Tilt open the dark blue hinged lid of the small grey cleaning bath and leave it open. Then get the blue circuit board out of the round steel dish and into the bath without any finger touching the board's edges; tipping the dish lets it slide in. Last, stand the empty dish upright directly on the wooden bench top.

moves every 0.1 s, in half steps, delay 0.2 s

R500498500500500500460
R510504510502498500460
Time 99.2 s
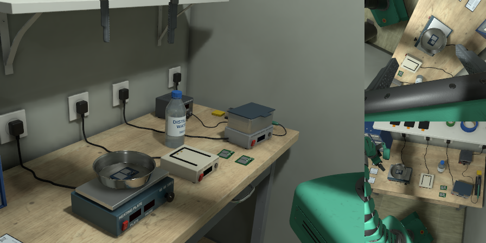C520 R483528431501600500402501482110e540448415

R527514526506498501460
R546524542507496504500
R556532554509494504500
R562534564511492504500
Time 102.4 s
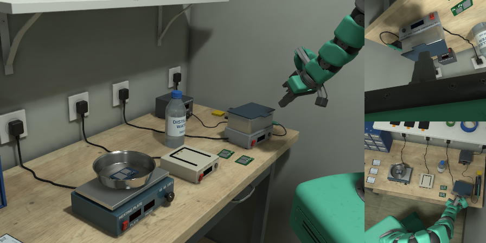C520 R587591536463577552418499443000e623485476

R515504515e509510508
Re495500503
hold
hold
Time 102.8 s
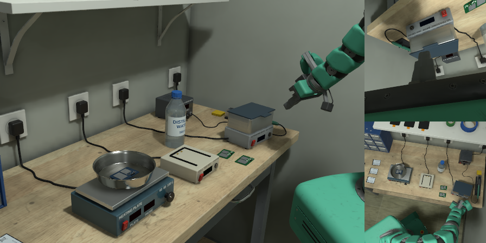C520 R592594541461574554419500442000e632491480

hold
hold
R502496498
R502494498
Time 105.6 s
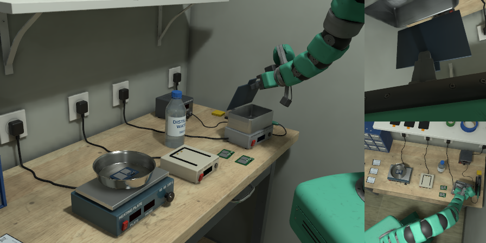C520 R565586567450549571418500442000e610499492

R468492528
R483498515
hold
R500498498
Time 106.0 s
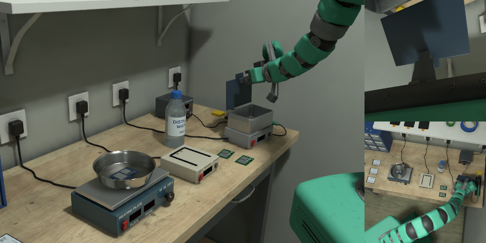C520 R557583574448544573419500442000e603501496

hold
R503496496500502500500
R513496484495508497500
R523494468487514493500
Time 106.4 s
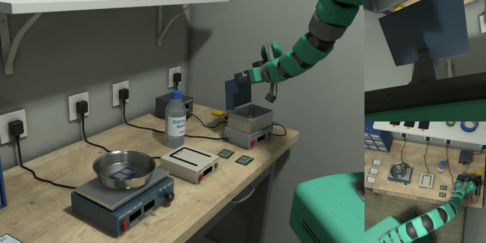C520 R557584574448544573418500442000e603502496

R532492452482518490500
R535490440478522489500
R530490424475522485500
R517492408473520480536
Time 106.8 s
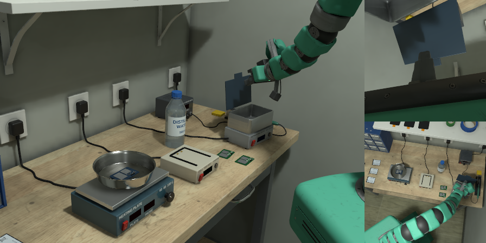C520 R563583567459554574412499452000e601496491

R492492400478510479500
R470494400482500478500
R451502402486492479500
R433500409491484482500
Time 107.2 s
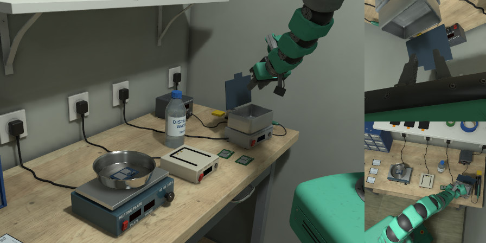C520 R564582547475570567408504461036e588483476

R428500412491480482500
R428504412491480482500
R426502411493480482500
R424500413493478484500
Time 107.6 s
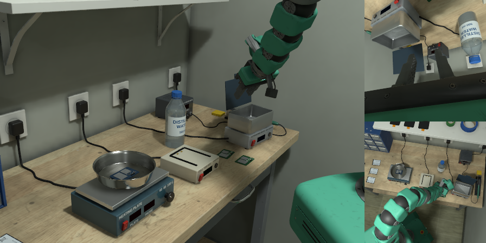C520 R551582527479577560414515451036e571478460

R426500413493478484500
R426500413493480484500
R424500413493480484500
R426500411493478482500
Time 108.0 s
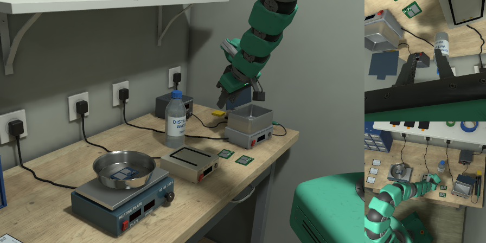C520 R536583508480582554425523438036e557476445

R426502413493478482500
R426502411493480484500
R426502411491480484500
R428502412491480484500
